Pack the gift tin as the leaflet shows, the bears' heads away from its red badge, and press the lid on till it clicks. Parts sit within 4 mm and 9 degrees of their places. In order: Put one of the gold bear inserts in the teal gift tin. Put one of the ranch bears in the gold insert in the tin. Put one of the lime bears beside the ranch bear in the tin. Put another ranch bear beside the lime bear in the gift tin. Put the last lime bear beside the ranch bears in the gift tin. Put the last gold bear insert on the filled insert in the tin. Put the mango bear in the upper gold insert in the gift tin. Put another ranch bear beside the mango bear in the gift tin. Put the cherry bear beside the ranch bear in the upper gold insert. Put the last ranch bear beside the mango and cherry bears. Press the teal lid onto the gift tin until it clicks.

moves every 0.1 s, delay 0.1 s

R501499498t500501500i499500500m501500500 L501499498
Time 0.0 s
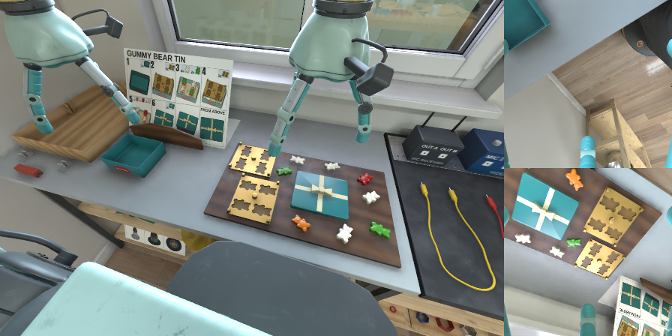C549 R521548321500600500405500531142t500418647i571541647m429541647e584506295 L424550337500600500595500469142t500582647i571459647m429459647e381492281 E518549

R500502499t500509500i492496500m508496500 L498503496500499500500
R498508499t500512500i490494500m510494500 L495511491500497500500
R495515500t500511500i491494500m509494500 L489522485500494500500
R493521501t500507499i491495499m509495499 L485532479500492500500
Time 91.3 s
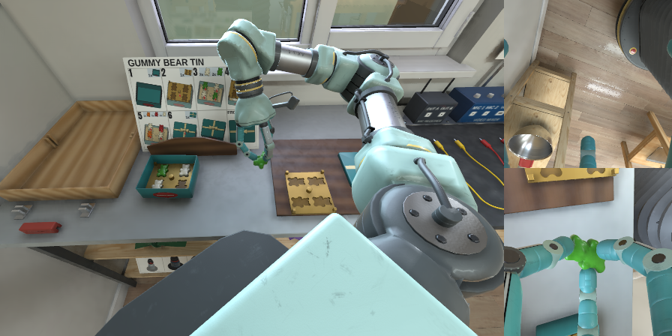C550 R498591343522592469449484415026t500476647i516509645m481511647e551550362 L382586209500600500558500582142t500582647i571459647m429459647e396515141 E463550

R433509500497484499500
R434513500497484498500
R435516500497484498500
R436519500497484498500
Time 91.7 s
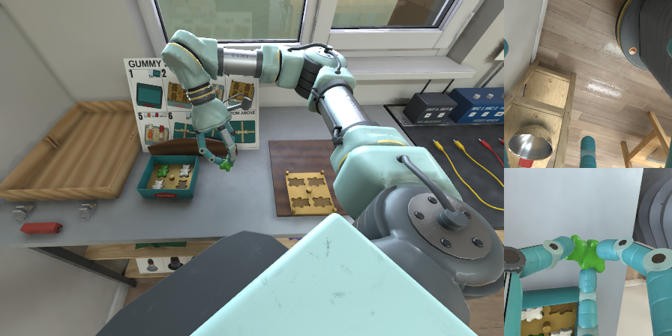C550 R475595343531590470465481408026t500476647i515509645m481511647e524548362 L382587209500600500558500582142t500582647i571459647m429459647e397515141 E463550

R437522500497484499500
R439524500497484499500
R442525500496485499500
R451522500497487499500
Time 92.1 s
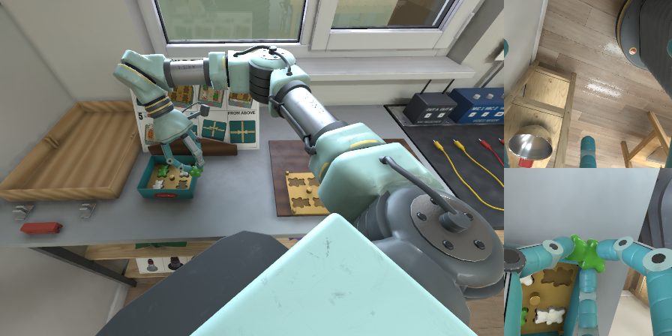C550 R454603344539588473483478404026t500476647i515509645m481511647e499547354 L382587209500600500558500582142t500582647i571459647m429459647e397515141 E463550

R463517500497490499500
R479509501499494500500
R491503501
R499500500i501500500m502496498
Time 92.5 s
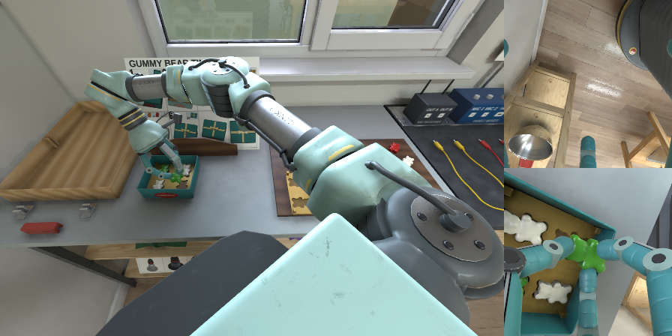C550 R442608344543586474493475403026t500476647i515509645m481511647e486548346 L383587209500600500558500582142t500582647i571459647m429459647e397515141 E463550

hold
hold
hold
hold
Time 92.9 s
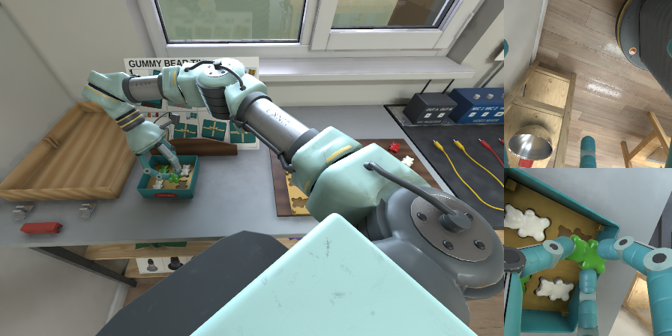C550 R441608344543587475493475403027t500477647i516509645m481511647e485548346 L382587209500600500558500582142t500582647i571459647m429459647e397515141 E463550

hold
R503500500
hold
hold
